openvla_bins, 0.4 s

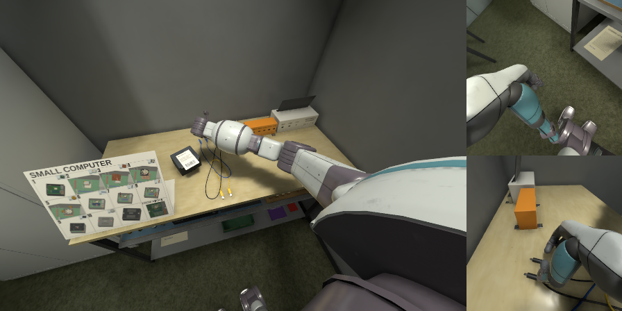R -44 -89 964, -3 21 98, 99 15 0, 9, tips 25 38 132, 26 79 134, 8 54 92. L -233 668 539, 47 52 71, 88 -36 -32, 119, tips 21 14 152, 30 -130 154, 6 -130 154. Base. Head -31 49. Camera 1495, 0 -66 -76

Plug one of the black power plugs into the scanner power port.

130 132 153 127 140 118 14 128 129 128 128 127 128 128 127 128 128 128 128 128 128 128 255 128 128 128 128 128 128 128 128 128 128 128 128 128 128
